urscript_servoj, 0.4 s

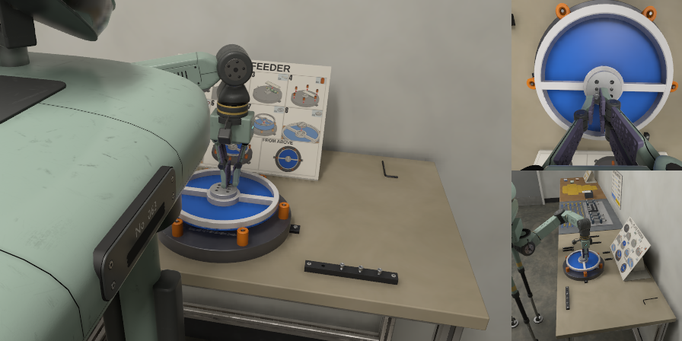R joints -43 106 73 110 68 100 108, 643 -112 101, 0 0 -100, -2 100 0, 8. Torso joints 603. Base. Camera -261 -306 589, 88 14 -45, 17 -98 4
servoj([-0.7558, 1.8574, 1.2686, 1.9211, 1.1930, 1.7466, 1.8822])
rq_move(238)
set_torso([0.603])
set_base([0.000, 0.000, 0.0000])

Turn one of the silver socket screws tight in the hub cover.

servoj([-0.7443, 1.8327, 1.2532, 1.9200, 1.2098, 1.7665, 2.0523])
rq_move(206)
set_base([0.000, 0.000, 0.0001])
